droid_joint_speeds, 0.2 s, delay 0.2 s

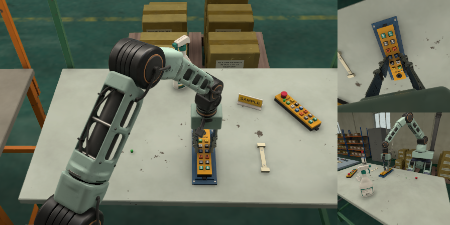R joints 28 47 -9 94 11 40 -42, 473 -300 53, 0 0 -100, 0 100 0, 37. Torso joints 322. Base. Camera -329 -241 1085, 68 5 -73, 4 -100 -3

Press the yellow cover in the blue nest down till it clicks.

[-0.01, 0.08, 0.00, -0.04, 0.00, -0.03, 0.02, 0.73, -0.001, 0.000, 0.000, 0.00]
